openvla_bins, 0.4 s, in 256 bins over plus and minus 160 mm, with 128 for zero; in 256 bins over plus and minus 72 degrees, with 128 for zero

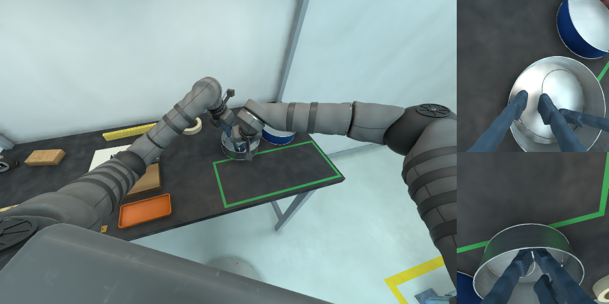R 47 -16 710, -11 35 93, -98 11 -16, 3. L 18 -77 736, 34 46 82, 71 44 -54, 18. Camera 562, 0 -64 -77

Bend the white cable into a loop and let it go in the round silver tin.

128 128 128 128 128 128 0 134 123 129 128 128 128 37
